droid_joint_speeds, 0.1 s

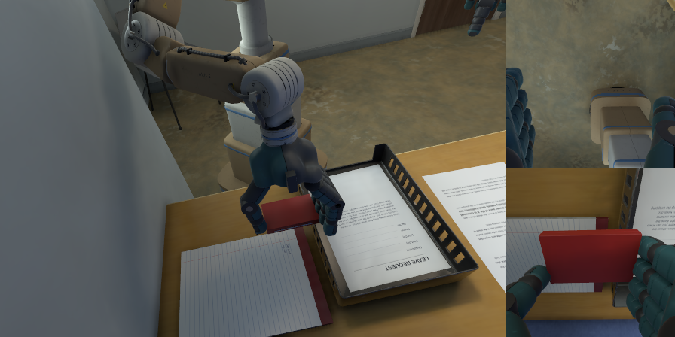R joints 10 44 82 34 -83 -46, 492 -572 118, 18 -18 -97, 72 69 1, 104, tips 0 -66 180, 43 64 183, 14 64 183, -14 64 183, -43 64 183. L joints 50 13 58 15 -106 98, 653 240 223, 0 0 -100, 0 -100 0, 156, tips 0 97 180, 43 -93 183, 14 -93 183, -14 -93 183, -43 -93 183. Torso joints 630. Camera 661 -820 598, -48 48 -73, 80 58 -14

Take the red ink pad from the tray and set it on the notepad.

[0.26, 0.27, -0.96, 0.49, 0.21, -0.66, 0.43, 0.000, 0.000, 0.000, 0.000, 0.000, 0.000, 0.000, 0.000, 0.000, 0.000, 0.000, 0.000, 0.000, 0.000, 0.000, 0.00, 0.00, 0.00, 0.00, 0.00, 0.00, 0.00, 0.000, 0.000, 0.000, 0.000, 0.000, 0.000, 0.000, 0.000, 0.000, 0.000, 0.000, 0.000, 0.000, 0.000, 0.000, 0.000]
